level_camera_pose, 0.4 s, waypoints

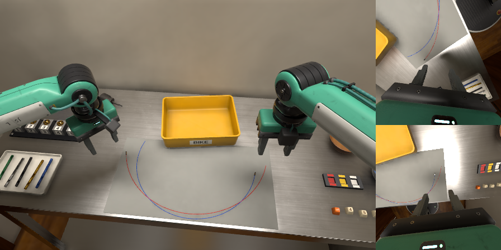R 203 532 365, 0 100 -1, 100 0 -5, 52. L -237 577 420, 0 100 0, -78 0 -63, 56. Camera 1553, -1 77 64, 100 1 0
R551633341500600499600500495052 L441644355500600500422500437056

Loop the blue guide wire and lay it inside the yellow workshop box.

R549645345500600500599500483027 L449651366500600500483500401036
